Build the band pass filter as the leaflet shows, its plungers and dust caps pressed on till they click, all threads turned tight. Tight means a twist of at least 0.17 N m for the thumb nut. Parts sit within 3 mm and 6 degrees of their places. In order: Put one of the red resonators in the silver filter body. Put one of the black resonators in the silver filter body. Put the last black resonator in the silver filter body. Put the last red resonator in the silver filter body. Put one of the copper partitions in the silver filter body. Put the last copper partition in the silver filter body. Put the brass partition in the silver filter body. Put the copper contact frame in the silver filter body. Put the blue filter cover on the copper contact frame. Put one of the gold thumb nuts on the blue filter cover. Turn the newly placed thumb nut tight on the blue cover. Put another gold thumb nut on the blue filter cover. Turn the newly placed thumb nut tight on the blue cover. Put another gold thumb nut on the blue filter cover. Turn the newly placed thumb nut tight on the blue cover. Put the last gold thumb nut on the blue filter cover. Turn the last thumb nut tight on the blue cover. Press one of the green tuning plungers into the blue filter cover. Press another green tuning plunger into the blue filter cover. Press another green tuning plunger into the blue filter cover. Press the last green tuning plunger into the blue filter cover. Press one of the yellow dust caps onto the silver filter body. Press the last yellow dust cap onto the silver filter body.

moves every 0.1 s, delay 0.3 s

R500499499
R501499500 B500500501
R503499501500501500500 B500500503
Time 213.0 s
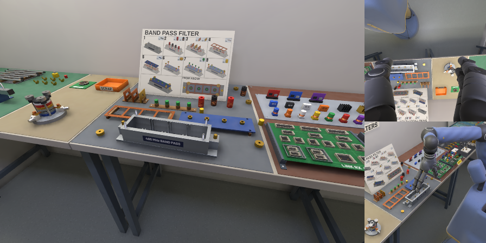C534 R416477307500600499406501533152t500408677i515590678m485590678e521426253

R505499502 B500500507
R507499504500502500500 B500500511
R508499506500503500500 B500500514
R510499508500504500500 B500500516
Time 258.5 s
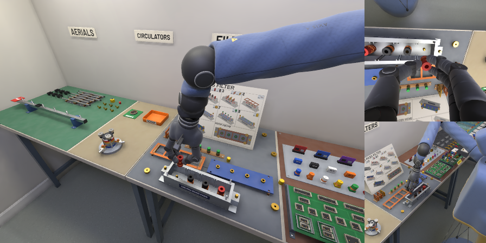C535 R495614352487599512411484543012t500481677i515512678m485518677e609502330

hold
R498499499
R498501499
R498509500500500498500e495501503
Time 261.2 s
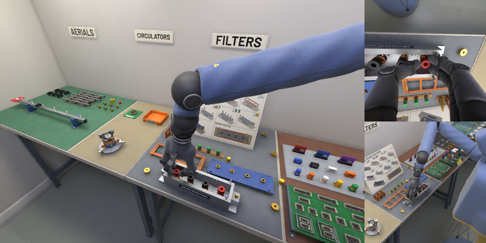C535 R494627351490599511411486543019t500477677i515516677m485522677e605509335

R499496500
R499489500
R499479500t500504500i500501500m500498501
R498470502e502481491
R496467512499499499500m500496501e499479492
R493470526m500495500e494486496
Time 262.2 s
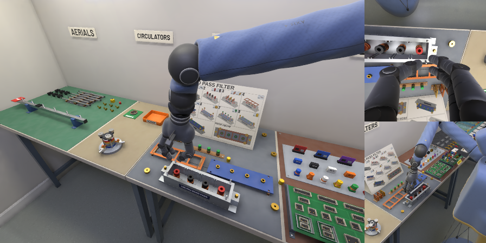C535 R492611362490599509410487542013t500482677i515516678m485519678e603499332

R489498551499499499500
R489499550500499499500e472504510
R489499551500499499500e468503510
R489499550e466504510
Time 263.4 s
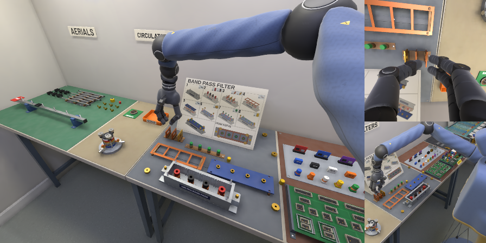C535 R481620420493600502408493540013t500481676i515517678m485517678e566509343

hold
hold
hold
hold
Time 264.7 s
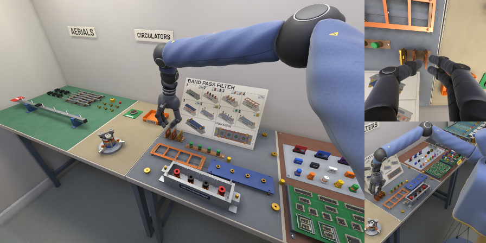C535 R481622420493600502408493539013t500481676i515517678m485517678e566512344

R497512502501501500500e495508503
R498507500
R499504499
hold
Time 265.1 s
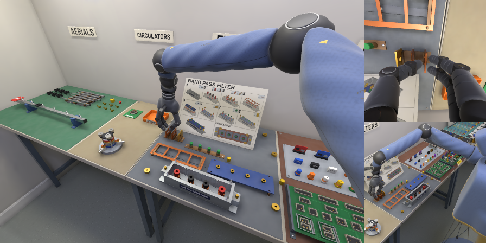C535 R480629421494600503409494540013t500481676i515517678m485517678e564515346

hold
Rt500503500i500497500m500495500
Rt500504500i500496500
Rt500504500i500496500m500494499
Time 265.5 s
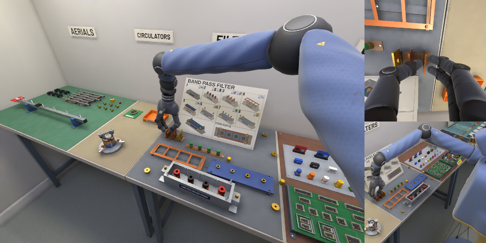C535 R480630421494600503409493540013t500481676i515517678m485517678e564516346

Rt500504500i500496500m500494499
Rt500504500i500496500m500495500
Rt500501500i500496500m500499500
Rt500499500i500496500m500501500
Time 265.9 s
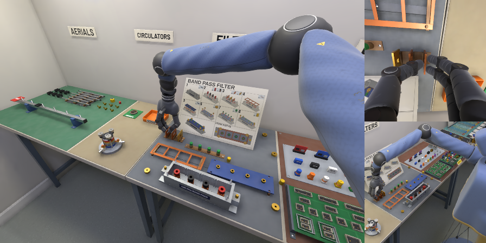C535 R480630421494600503409493540004t500486676i515513678m485511678e564516346

Rt500502499i500499500m500498499
Rt500507498i500498499m500495499
Rt500510496i500496497m500492497
Rt500510496i500494497m500492497
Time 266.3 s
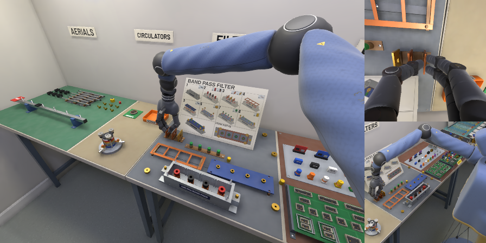C535 R480630421494600503409493540002t500486677i515510678m485510678e564516346

Ri500493497m500491496
hold
hold
R499491499m500492497
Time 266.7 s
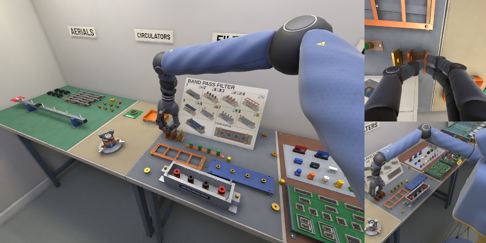C535 R480630421494600503409493540000t500488676i515510677m485509678e564516346

R500482498
R502471496
R505466490
R512470476499500500500
R521477462498500501500e537482489
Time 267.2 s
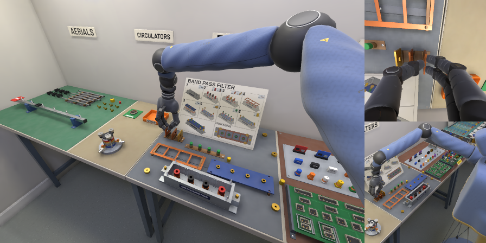C535 R480624420494600503409493540000t500488676i515510677m485509678e565512345

R526486454498500501500
R528492451497500501500
R528496451497500501500
R527497450497500501500e546499487
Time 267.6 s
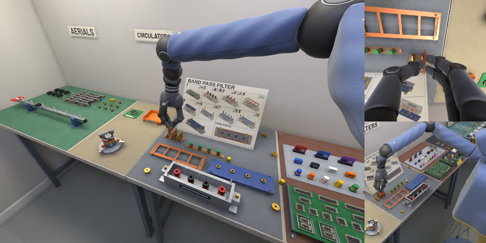C535 R488614407493600503409493541000t500488676i515510677m485509678e580504340

R526496450497500501500e543497485
R527496450496500501500e542498484
R527496450e542501483
R527496450497500501500e539502482
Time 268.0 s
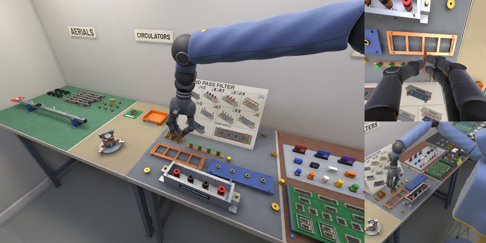C535 R500613386492600500409492541000t500488676i515510677m485509678e600502333

R526496450496500501500e539501480
R526497451e538501479
R526497451497500500500e538502478
R526496450496500501500e539503476
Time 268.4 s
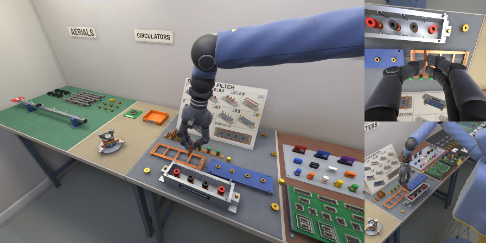C535 R512611365490599497409492541000t500488676i515510677m485509678e618501325

R525499453e536504477
R523504457e531505479
R514510472498500500500
R505513487
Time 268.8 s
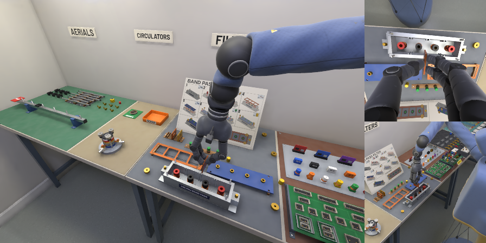C535 R523610344489599494410492542000t500488676i515510677m485509678e633502315

R500509496
R499503498
hold
hold
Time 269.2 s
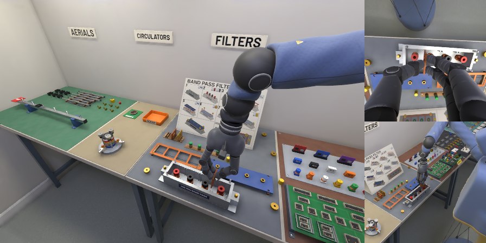C535 R527615337488599493410492542000t500488676i515510677m485509678e638505312

R499502500499500499500
R499505500499499498500
R499506500
R499504500
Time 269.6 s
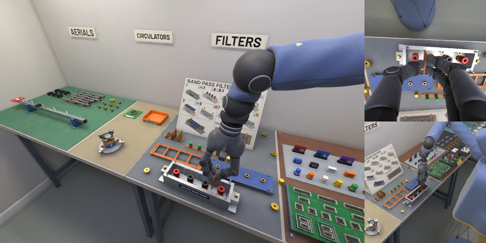C535 R527615337489599492410493542000t500488676i515510677m485509678e638505313

R500502501
R500500502501500500500
R499500500503500499500
R498500498506500498500i500494498m500491496
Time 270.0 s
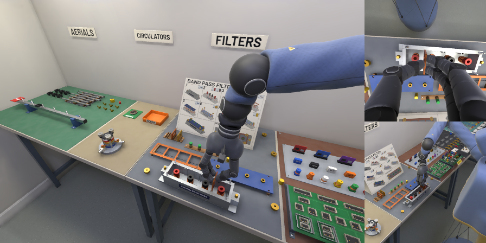C535 R528618337490599491409495541000t500488676i515510677m485509678e637506314

R497501496508500496500
R497503495508500496500
R497504497505500497500
R498504498
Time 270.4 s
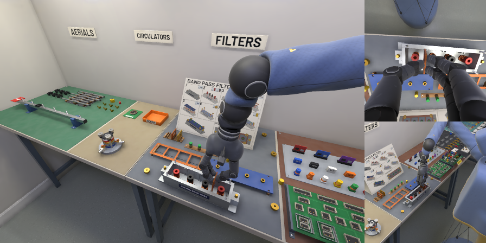C535 R528618337493600499409494541000t500488676i515510677m485509678e635505315

hold
hold
R499501498
hold
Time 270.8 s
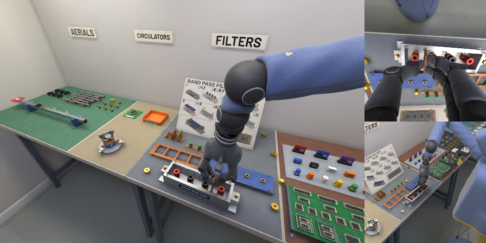C535 R527619336495600503409495541000t500488676i515510677m485509678e633504316

R498499498
R498492499501500500500
R499485499502500499500e501487493
R499482499506500498500e493470488
R499484499509500496500e486461488
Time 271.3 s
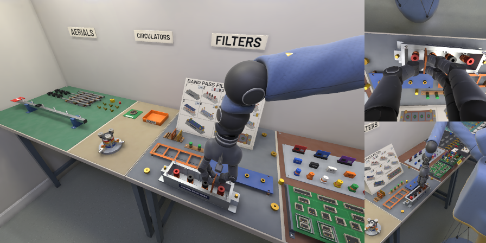C535 R527619336495600503409494541000t500488676i515511678m485509678e633503315

R498496498508500496500e488477496
R499508499505500498500e493497503
R499509500502500499500
hold
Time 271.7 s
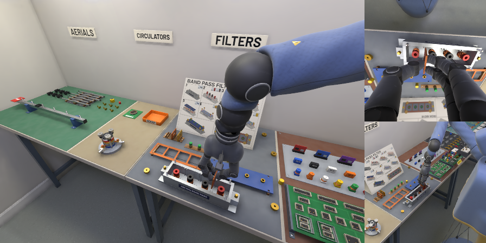C535 R527613336499599513409494540000t500488676i515511678m485509678e628490312

R499499499
hold
hold
hold
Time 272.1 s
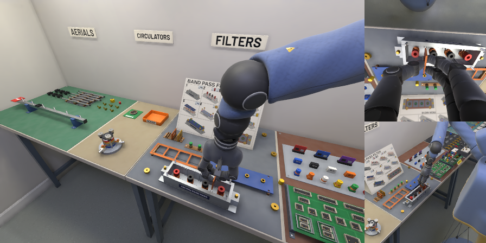C535 R527616336500599515409494540000t500488676i515511678m485509678e626491313

R498499500
hold
hold
R498499499
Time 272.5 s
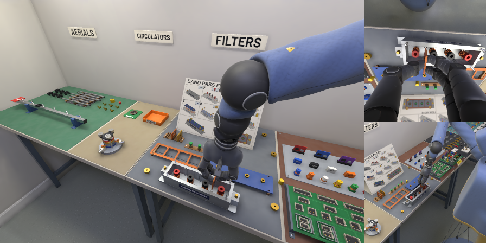C535 R527616336500599516408494540000t500488676i515511678m485509678e626491314

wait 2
R499503501500499501500
R500506503
R500506503500499501500
R499504501t500507497i500493497m500490496
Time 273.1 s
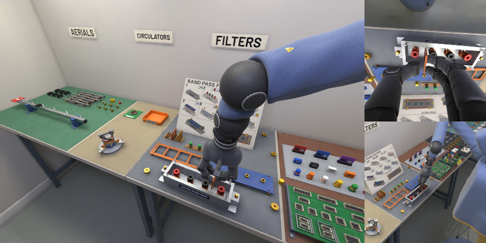C535 R527617337500599516408494539000t500488676i515511678m485509678e627492314

R500504501
R500503502
R499501501502500499500
R498500499505500498500
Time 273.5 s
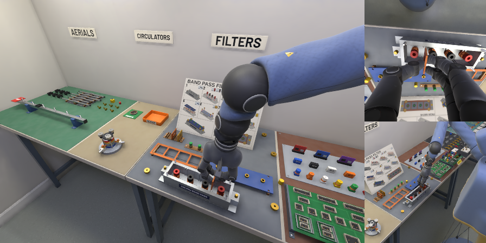C534 R528619338499599515408493538000t500488676i515510678m485509678e628494315

R497501497508500496500
R497503496509500496500
R497504496
R498504498502501499500
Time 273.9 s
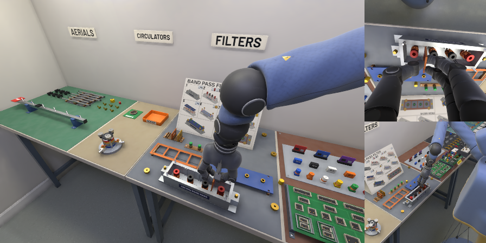C535 R527620338501598521408493538000t500488676i515510677m485509678e624493316

hold
R499500499
hold
hold
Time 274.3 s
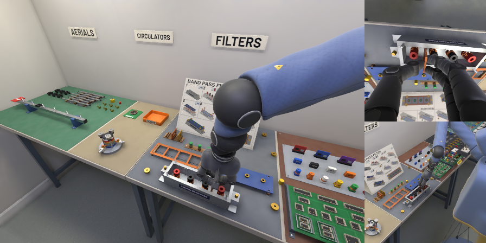C535 R527621337504597526408493538000t500488676i515510677m485509678e621492318

R499502500
R499504500
R498506500
R498507500
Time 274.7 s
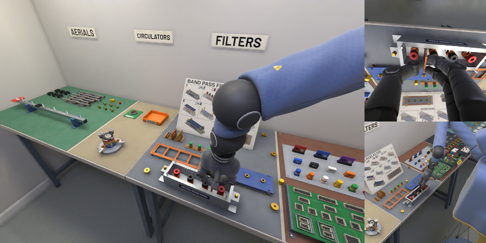C535 R527622337504596526408493538000t500488676i515510677m485509678e620493319

R499507500
R499505500t500506498i500496498m500493497e501503501
Rt500502499i500498499m500498499
Rt500499500i500501500m500501500
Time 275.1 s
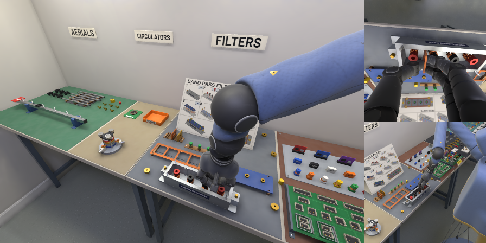C535 R527625337504597526408493538000t500488676i515510677m485508678e620495320

Rt500498500i500502500m500502500
Rt500497500i500503500m500503500
Ri500503500
Rt500499500m500505500
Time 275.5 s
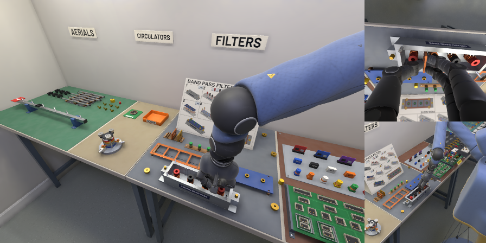C535 R527625337504596526408493538003t500485676i515511678m485510678e619494320

Ri500502500
hold
hold
Rt500499500
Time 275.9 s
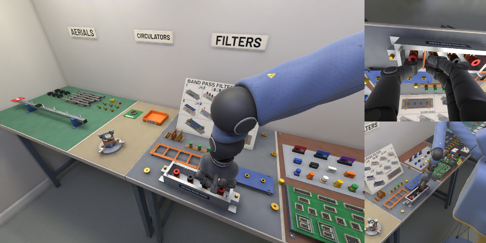C535 R527625337504596526408493538008t500484676i515514678m485514678e619494320

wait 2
R499491499
R498482501t500499500i500502500m500501500
R492479512499499500500
R486481526498500500500t500499500m500501500
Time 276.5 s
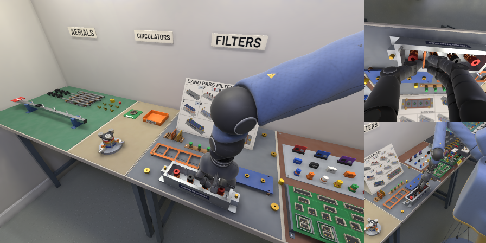C535 R527625337504597526408493538010t500483676i515515678m485516678e620494320

R480487540497500501500m500501500
R475493548496500502500e488507511
R474497551496500502500
R474497552497500502500
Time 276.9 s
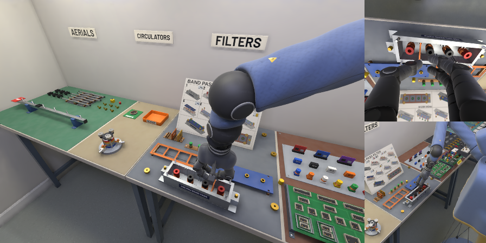C534 R523617345503597524408494538012t500482676i515517678m485516678e618491320

R474498551497500502500
R474498551496500502500e476511517
R475498551496500502500e473510517
R475497551497499502500e471511517
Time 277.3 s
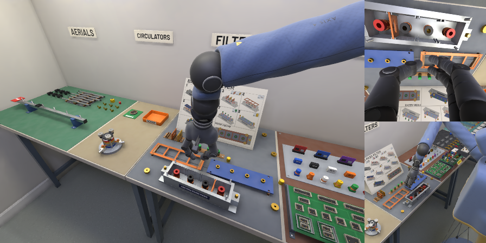C535 R513616366500598517408494539012t500482676i515517678m485517678e609495326

R474498552497499502500e468512517
R474498552497500503500e464512517
R474498551497500503500
R475499550497500502500
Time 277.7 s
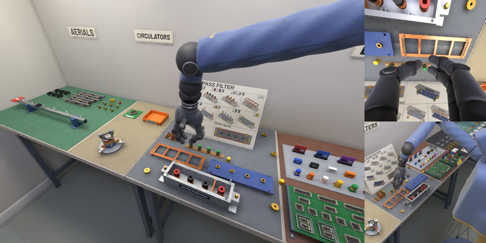C535 R502616388498599510408494539013t500482676i515517678m485517678e595499334

R477505545498500501500
R481511536499500501500
R489515520
R496516506
